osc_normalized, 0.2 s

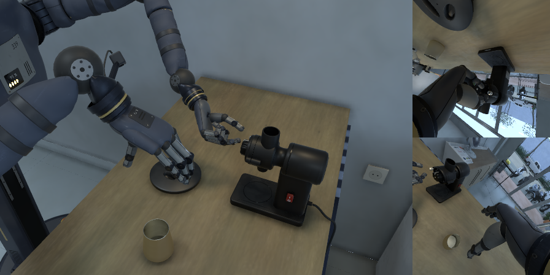R 568 -253 286, 0 0 -100, 100 0 0, 96, tips 15 -12 123, 21 106 124, 4 106 125, -13 107 122, -28 104 102. L 702 27 169, 96 -26 1, 16 63 76, 8, tips 15 -30 124, 15 -62 125, 6 -44 74, -10 -40 66, -22 -39 60. Base. Camera 730 -697 717, -12 78 -61, 99 16 1

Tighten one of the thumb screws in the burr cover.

[0.000, 0.000, 0.000, 0.000, 0.000, 0.000, -1.00, 0.000, 0.000, 0.000, 0.000, 0.000, 0.000, 0.000, 0.000, 0.000, 0.000, 0.000, 0.000, 0.000, 0.000, 0.000, 0.024, -0.008, 0.004, -0.011, 0.006, 0.028, 0.83, 0.000, 0.000, 0.000, 0.000, 0.000, 0.000, 0.000, 0.000, 0.000, 0.000, 0.000, 0.000, 0.000, 0.000, 0.000, 0.000, 0.000, 0.000]
